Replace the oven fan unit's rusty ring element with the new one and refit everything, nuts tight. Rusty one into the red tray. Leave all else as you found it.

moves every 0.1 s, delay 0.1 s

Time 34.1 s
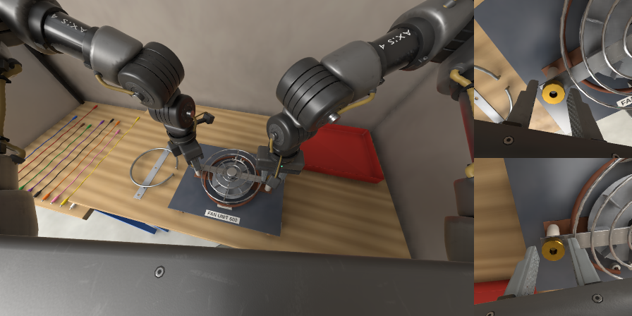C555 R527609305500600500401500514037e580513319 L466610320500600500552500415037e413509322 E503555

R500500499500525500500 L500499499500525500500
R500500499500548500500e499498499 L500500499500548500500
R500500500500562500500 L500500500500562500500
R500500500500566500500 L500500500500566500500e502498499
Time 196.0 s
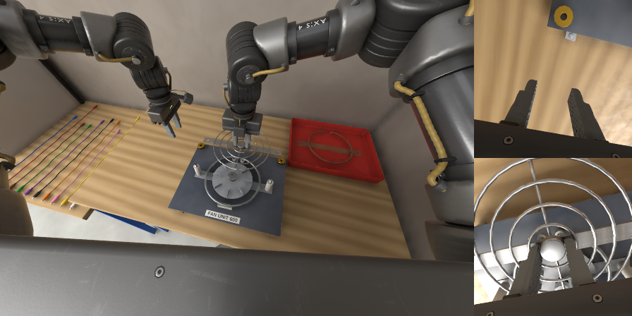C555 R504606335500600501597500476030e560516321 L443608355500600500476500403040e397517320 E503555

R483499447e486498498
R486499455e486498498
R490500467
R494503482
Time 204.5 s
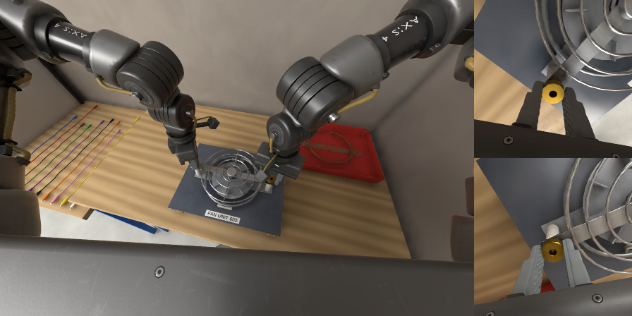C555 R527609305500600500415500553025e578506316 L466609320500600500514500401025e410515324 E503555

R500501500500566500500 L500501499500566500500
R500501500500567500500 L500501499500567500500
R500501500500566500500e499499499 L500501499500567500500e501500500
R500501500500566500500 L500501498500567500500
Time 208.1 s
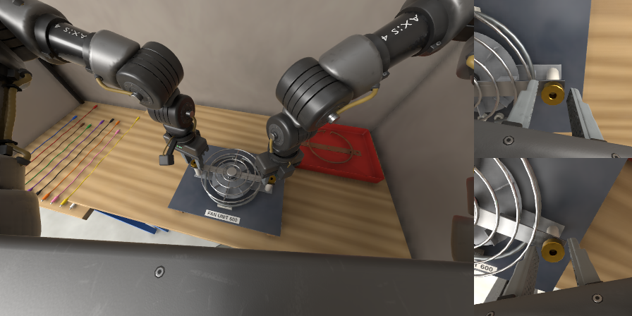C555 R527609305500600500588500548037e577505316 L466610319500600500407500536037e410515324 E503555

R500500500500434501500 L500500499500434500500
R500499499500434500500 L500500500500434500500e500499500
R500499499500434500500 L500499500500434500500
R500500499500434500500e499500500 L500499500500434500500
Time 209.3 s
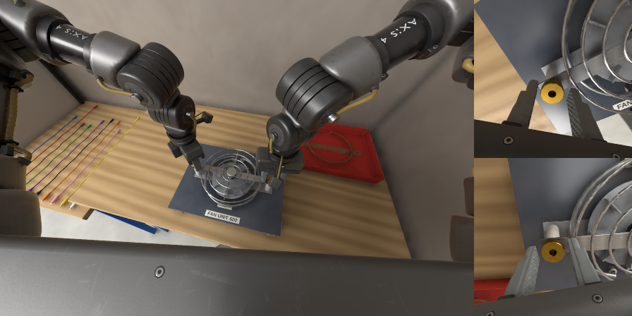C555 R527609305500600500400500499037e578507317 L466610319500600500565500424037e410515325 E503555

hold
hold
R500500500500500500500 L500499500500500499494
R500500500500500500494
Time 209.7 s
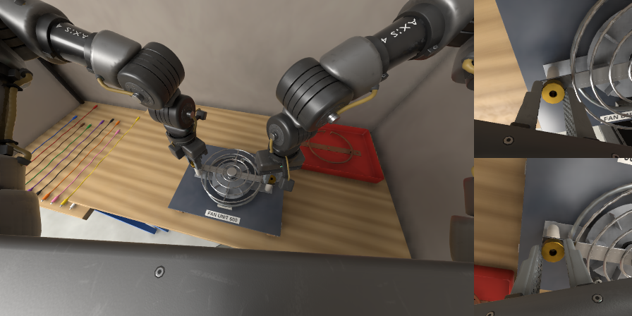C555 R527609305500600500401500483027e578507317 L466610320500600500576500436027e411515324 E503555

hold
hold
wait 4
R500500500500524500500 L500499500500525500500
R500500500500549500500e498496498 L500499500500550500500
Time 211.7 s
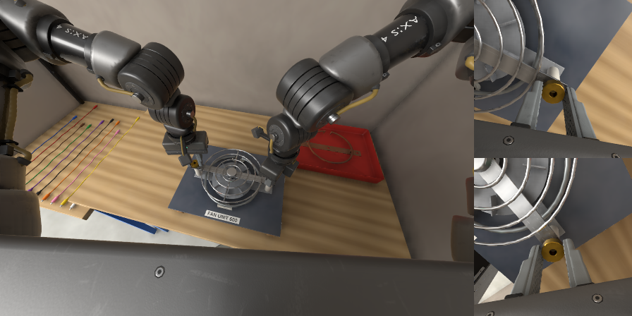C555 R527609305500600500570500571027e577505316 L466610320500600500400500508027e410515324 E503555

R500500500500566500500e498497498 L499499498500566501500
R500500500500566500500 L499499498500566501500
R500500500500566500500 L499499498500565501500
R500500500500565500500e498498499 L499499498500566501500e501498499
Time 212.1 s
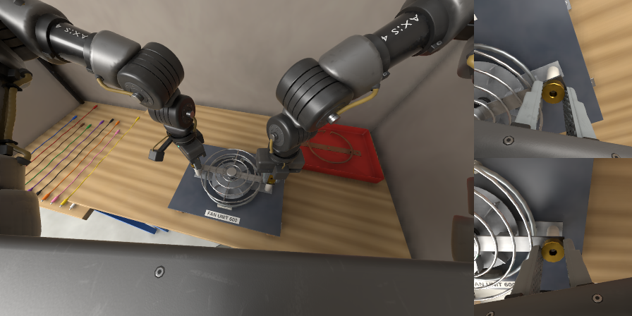C555 R527609305500600500599500489027e576504315 L466610320500600501444500583027e410515324 E503555

R500500500500566500500 L499499499500566501500
R500500500500566500500 L499499499500566501500
R500500500500566500500e498498500 L498499499500566501500e500498499
R500500500500566500500 L499499499500566501500
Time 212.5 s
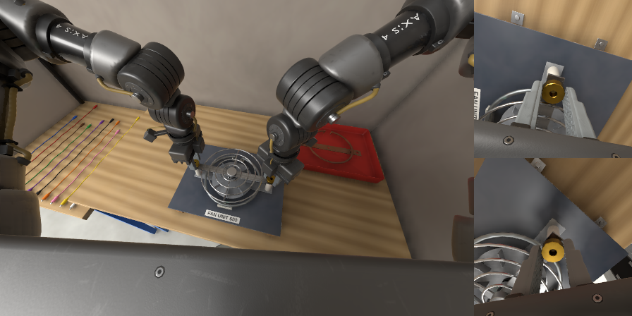C555 R527609305500600500555500416027e576504315 L466610320500600501529499596027e411515325 E503555

R500500500500566500500 L499499499500566501500
R500500500500562500511e499498499 L499499500500562501511e500498499
R500500500500541500500 L499499500499541500500
hold
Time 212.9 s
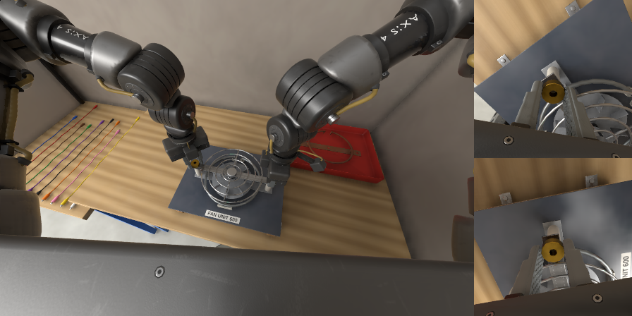C555 R527609305500600500471500404027e576504315 L466610320500600500592500539027e411515324 E503555

L499499500500503500500
R500500500500496500500 L500500500500496501500
R500500500500475500500 L500500500500475501500
R500500499500452500500 L501500500500452500500
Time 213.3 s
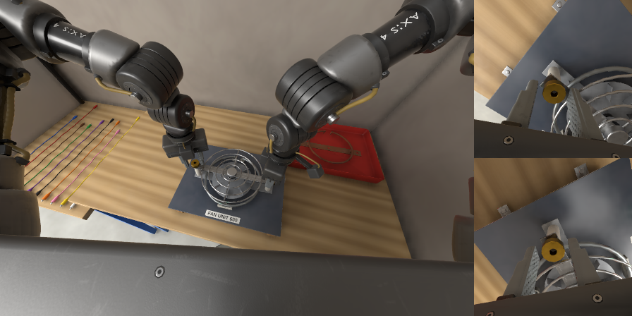C555 R527609305500600500457500410038e576503315 L466609320500600500597500526038e410515324 E503555

R500500499500438500500e500501500 L500500500500438500500e500499500
R500499500500435500500 L500500499500436500500
R500499500500434500500 L500500499500434500500
R500500500500435500500e500501501 L500500500501434500500e500500500
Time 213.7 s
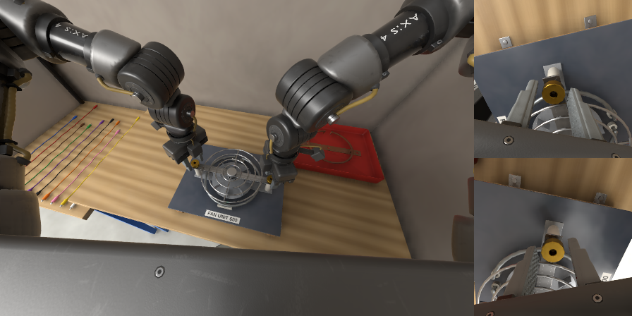C555 R527609305500600500529500404038e576504315 L466610320500600500555500584038e411515324 E503555

R500500500500435500500 L500500500500434500500
R500500500500434500500 L500500500500435500500
R500500499500433500500e501501500 L500500500500434500500e500499499
R500500500500434500500 L500500500500434500500
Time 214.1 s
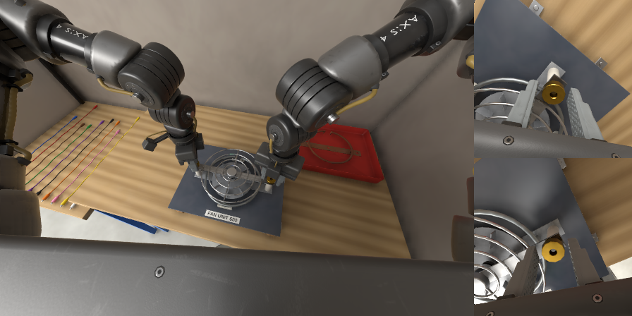C555 R527609305500600500592500461038e577505316 L466610320500600500470500595038e411515325 E503555

R500500500501434500500 L500499500500434500500
R500499500500435500500e501501501 L500499499500435500500e500500500
R500500500500435500500 L500500500500435500500
R500500500500435500500 L500500500500435500500
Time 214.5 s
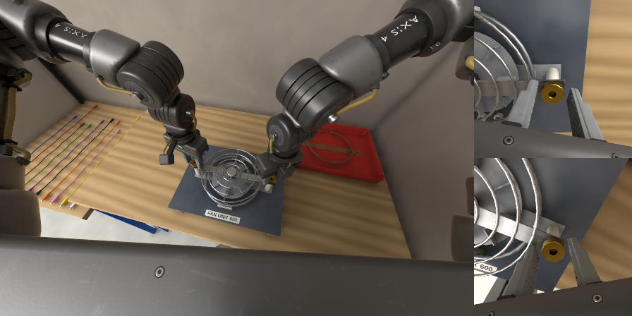C555 R527609305500600500588500548038e577505316 L466609320500600500407500536038e410515324 E503555

R500500500500434500500e501501500 L500500500500434500500e500499500
R500500500500434500500 L500500500500434500500
R500500499500434500500e500499500 L500500499500434500500
R500500499500435500500 L500500499500434500500
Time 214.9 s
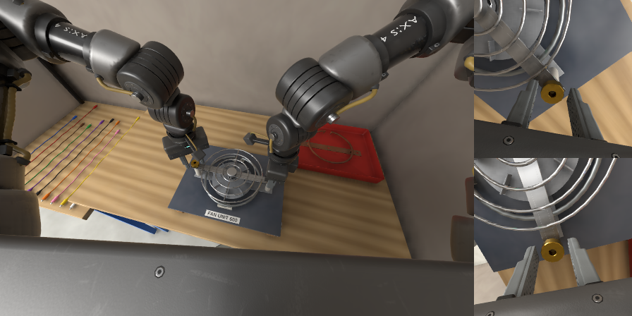C555 R527609305500600500518500598038e577506316 L466609320500600500413500450038e410515324 E503555

R500500500500434500500 L500500500500434500500e501499500
R500500500500434500500 L500500500500434500500
R500500500500434500500e501500500 L501500500500434500500
R501500500500434500500 L500500500500434500500
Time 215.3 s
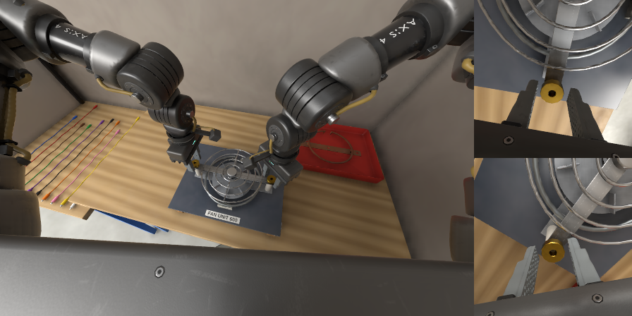C555 R527609305500600500435500576038e577507317 L466610320500600500484500401038e410515324 E503555

R500500500500434500500 L500500500500434500500e500499500
R500500500500438500484 L500499500500438500484
R500500500500459500500 L500499500500459500500
R500499500500482500500 L500500500
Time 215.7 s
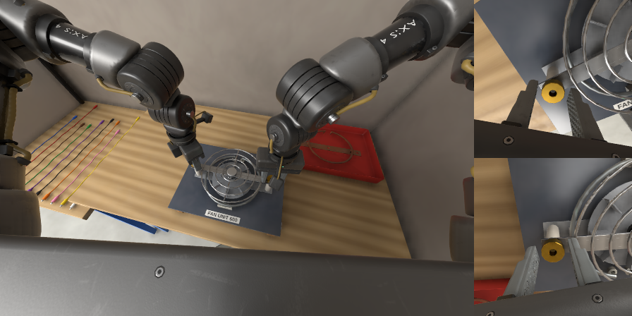C555 R527609305500600500400500499038e578507317 L466610320500600500566500424038e411515325 E503555

hold
hold
hold
R500499500500500500494 L500500500500500500494
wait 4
L500501500
hold
hold
R500499500500525499500e497495498 L500501500500525500500
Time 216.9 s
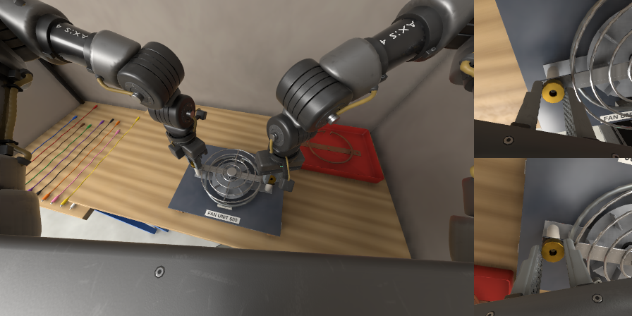C555 R527610305500600500402500483027e578508317 L466609320500600500576500435027e411515325 E503555

R500499500500550500500 L500501500500549500500
R500499500500564500500 L500501499500564500500e500500500
R500499500500565500500 L500501499500565500500
R500499500500566500500e498496498 L500501499500567500500e501499500
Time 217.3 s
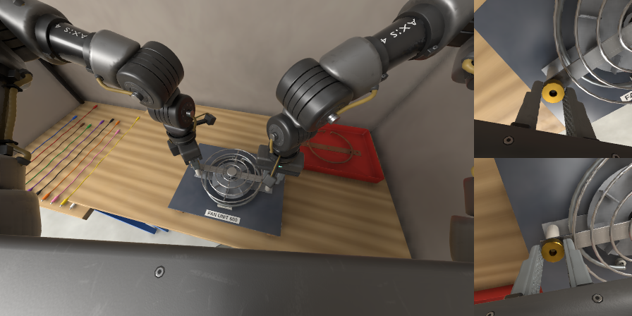C555 R527609305500600500410500545027e578507317 L466609320500600500524500403027e410515324 E503555

R499499500500566500500 L500501499500566500500
R499499500500566500500 L500501499500567500500
R500499500500565500500e500498499 L500501499500566500500e502500500
R500499500500566500500 L500501498500566501500
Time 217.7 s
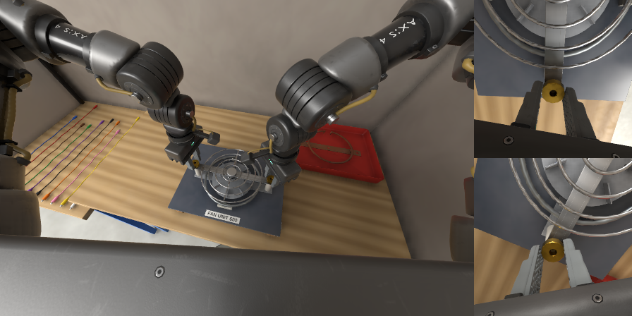C555 R527610305500600500468500595027e577506316 L465610320500600500449500414027e410515324 E503555

R500499500500566500500 L500501498500567501500
R500499500500566500500e499497498 L500501498500567500500
R500499500500566500500 L499501499499566500500e499499499
R500499500500566500500 L499501499500566500500
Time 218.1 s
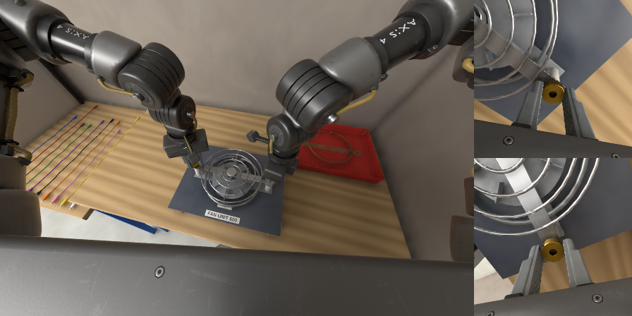C555 R527610305499600500553500585027e577506316 L466610320500600500401500486026e410515325 E503555

R500499500500566500500 L499501499500566501500
R500499500500566500500e499498499 L499501499500565501500
R500499500500566500500 L499501499500566501500
R500499500500566500500 L500501499500566500500e500500500
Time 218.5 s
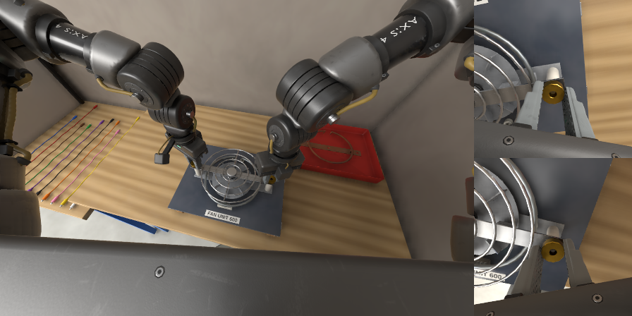C555 R527610305500600500599500512027e577505316 L466610320500600500427500568025e410515324 E503555

R500499500500566500500 L500501499500566500500
R500499500500566500500e497496498 L500501499500566501500
R500499500500566500500 L500501499500566501500
R500499500500565500500 L500501499500565500500e501498499
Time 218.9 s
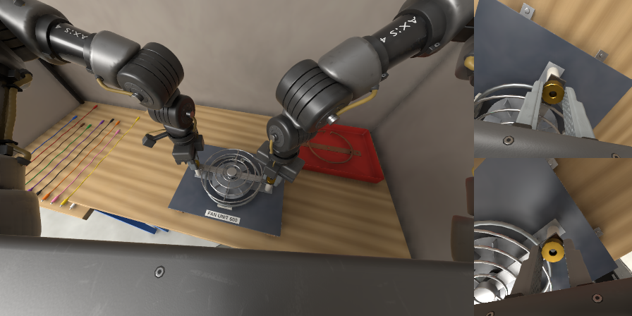C555 R527610305500600500571500430027e576505316 L466610320500600500507500600025e410515324 E503555

R500499500500565500500 L500501499499565500500
R500499500500565500500e498497498 L500501499500566500500
R500499500500562500511 L500501499500562500512
R500499500500542500500 L500501499500542501500
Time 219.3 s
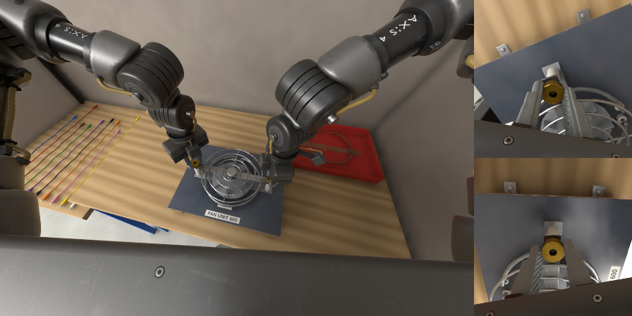C555 R527610305500600500492500400027e576504315 L466610320500600500582499558025e410515324 E503555

hold
R500499500500504500500 L500500499500504500500
R500500500500496500500 L500500500500496500500
R499500500500475500500 L499500500500475500500
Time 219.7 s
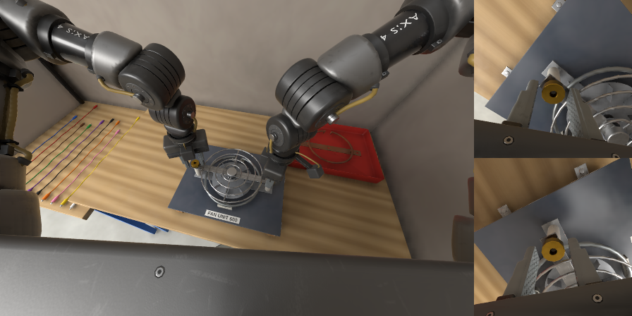C555 R527609305500600500456500410038e576504315 L466610320500600500597500524037e411515325 E503555

R499500499500452500500e499500500 L499500500500452500500e500499500
R500500499500438500500 L500500500500438499500
R501500500500435500500 L501500500500435500500
R501500500500434500500e501501500 L500500499500434500500e500499500
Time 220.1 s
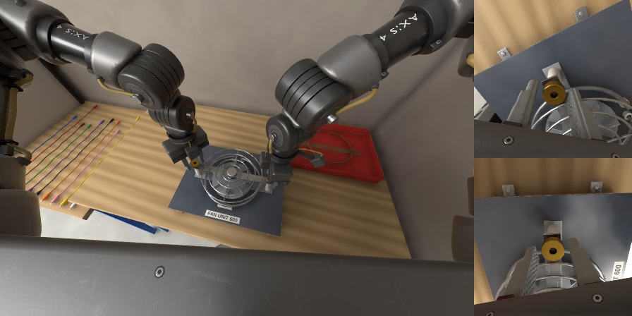C555 R527609305500600500507500400038e576504315 L466610320500600500572500569037e411515324 E503555

R500500500500435500500 L500500500500434500500
R500500500500434500500 L500499500500434499500
R499500499500434500500e500501500 L500500500500435499500e500500500
R500500500500434500500 L500500500500434500500
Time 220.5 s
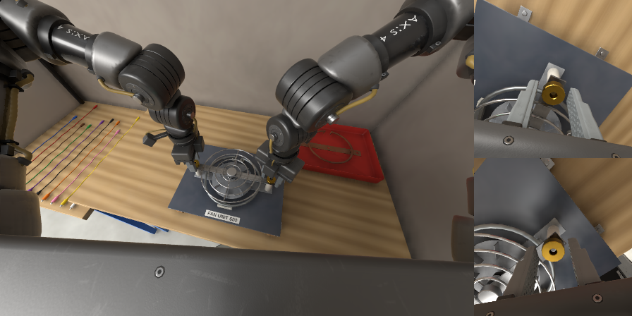C555 R527610305500600500588500452038e577505316 L466610320500600500481500598037e410515325 E503555

R500500500501434500500 L500500500500434500500
R501500500500435500500e501501500 L500499499500434500500e500500500
R500500500500434500500 L500500499500434500500
R500499500500434500500 L500500500500434500500
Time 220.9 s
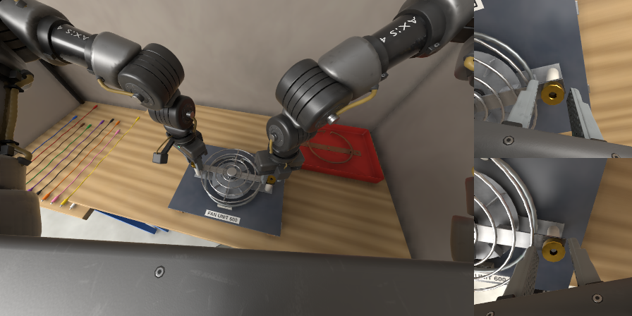C555 R527610305500600500596500527038e577505316 L466610320500600500417500556037e410515325 E503555

R500499500500434500500e501501501 L500500500500435500500e501499500
R500500500500434500500 L500500500500434500500
R500500500500435500500 L500500500500435500500
R500500499500434500500e501501500 L500500500500434500500e500500500
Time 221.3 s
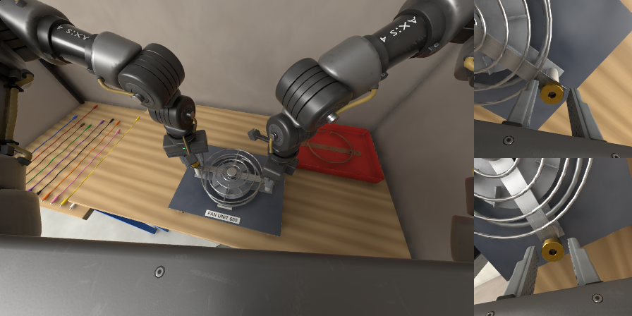C555 R527609305500600500539500592038e577506316 L466610320500600500404500471037e411515325 E503555

R500500500500434500500 L500500500500434500500
R500500500500435500500e500500500 L500499500500434500500
R500500500500435500500 L500500499500435500500
R500500500500434500500e500500500 L501500500500434500500e500499500
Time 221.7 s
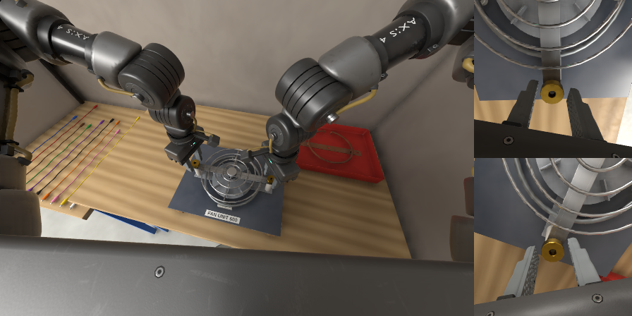C555 R527609305500600500444500583038e577506316 L466610320500600500473500404037e410516325 E503555

R500500499500434500500 L500500500500434500500
R500500500500434500500e500500500 L500499500500434500500
R500500500500438500484 L500500499500439499485
R500500500500459500500 L500500500500459499500
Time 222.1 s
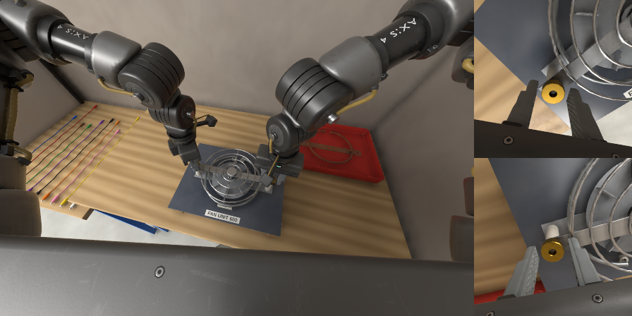C555 R527609305500600500402500519038e577507316 L466610320500600500549500413037e411515325 E503555

R500500500500482500500 L500500500500482500500
hold
hold
hold
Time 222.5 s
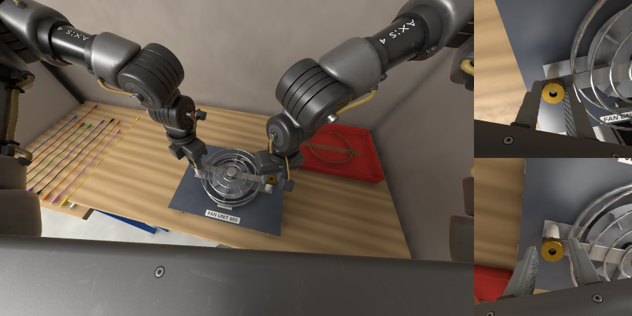C555 R527609305500600500402500482038e578507317 L466610319500600500577500436027e410516325 E503555

L500500500500500500494
hold
hold
R500500499500500500495
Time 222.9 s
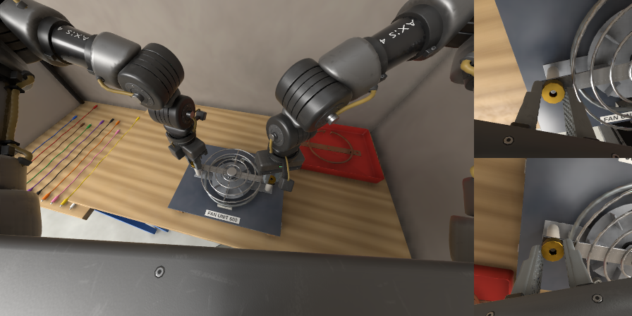C555 R527609305500600500402500483026e577507317 L466610320500600500577500436027e410516325 E503555

hold
hold
R500500500500525500500 L500500500500525500500e501496499
R500500500500550500500 L500500500500550500500
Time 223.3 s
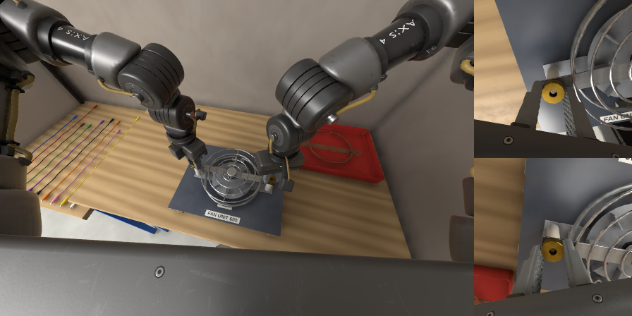C555 R527609305500600500401500484025e577507317 L466610319500600500576500435027e410516325 E503555

R500500500500564500500e499497499 L500500500500564500500
R499500500500565500500 L501500500500566500500
R499500500500566500500 L501500499500566500500
R499500500500566500500e500498499 L501500499500566500500e501498500
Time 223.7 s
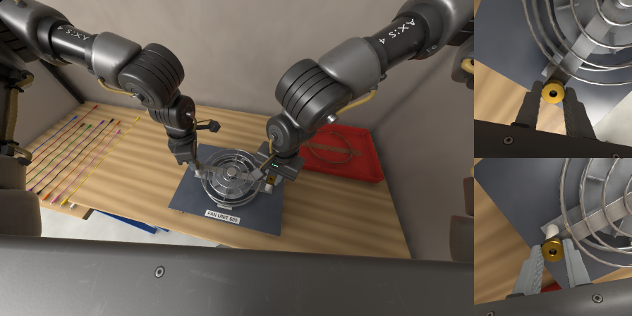C555 R527610305500600500422500563025e577506316 L465610320500600500502500400027e410516325 E503555

R499500500500566500500 L501500499500566500500
R499500500500566500500 L501500498500567500500
R499500500500566501500e500498499 L501500498500566500500e500500500
R499500500500566501500 L500500498499566500500
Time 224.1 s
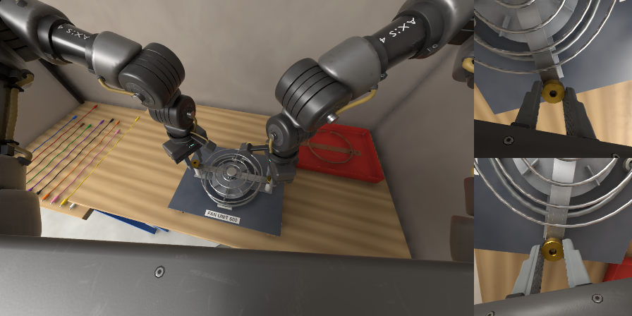C555 R527609305500600500500500600025e577506316 L465610320499600500423500436027e411515325 E503555

R499500500500566500500 L500500498499565500500
R499500500500566500500 L500500498499566500500e500499500
R499500500501566500500 L500500498499566500500
R499500500501566500500e498497499 L499500498500566500500
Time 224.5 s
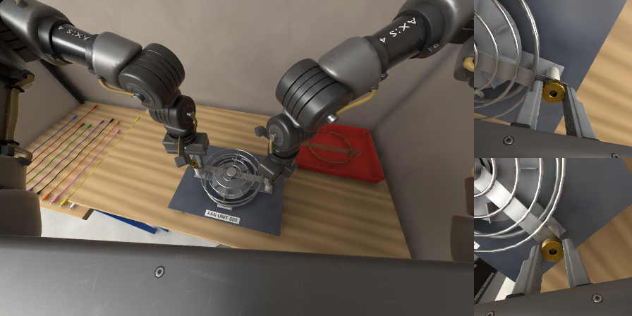C555 R527610305500600500578500563025e577506316 L466610320500600500402500519027e410516325 E503555

R499500500500567500500 L499500498500566500500
R499500500500566500500e498497498 L499500498500566501500e501498500
R500500500500566500500 L498500498500566501500
R500500500500566500500 L498500498500566501500
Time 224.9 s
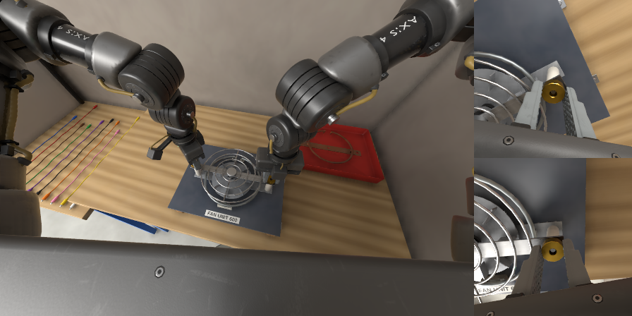C555 R527610305500600500598500479025e576505316 L466610320500600500453500588027e410516325 E503555

R500500500500566500500e498498499 L498500498500566501500e500499500
R500500500500566500500 L498500499500566501500
R500500500500565500500 L498500499500565501500
R500500500500566500500e498498499 L498500499500566501500e500499499
